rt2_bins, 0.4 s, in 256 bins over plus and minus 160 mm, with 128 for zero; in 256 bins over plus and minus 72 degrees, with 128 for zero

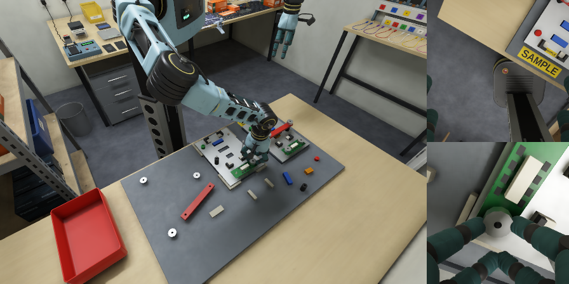R 478 -210 62, -1 8 -100, -100 2 1, 18, tips 18 -17 130, 19 17 131, -19 5 130, -19 -5 130. L 436 183 315, 0 0 -100, 0 -100 0, 112, tips 19 66 131, 19 -66 131, -19 -66 131, -19 66 131. Base. Camera 550 -733 716, -29 60 -75, 91 42 -1

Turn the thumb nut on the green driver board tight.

0 135 125 128 128 128 74 250 128 132 126 128 124 124 128 125 123 128 132 123 128 128 128 128 128 128 0 128 128 128 128 128 128 128 128 128 128 128 128 128 128 128
